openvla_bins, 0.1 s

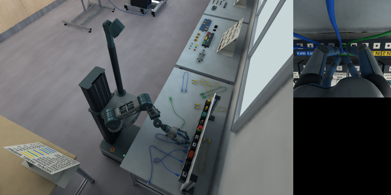R 310 336 1361, 86 51 -7, 48 -84 -24, 19, tips 0 -21 158, 23 0 158, 0 17 155, -17 0 155. Base. Camera 1385, -1 -59 -81

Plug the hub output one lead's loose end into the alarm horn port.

128 128 128 128 128 128 25 128 127 128 129 128 128 128 129 128 127 128 128 128 128 128
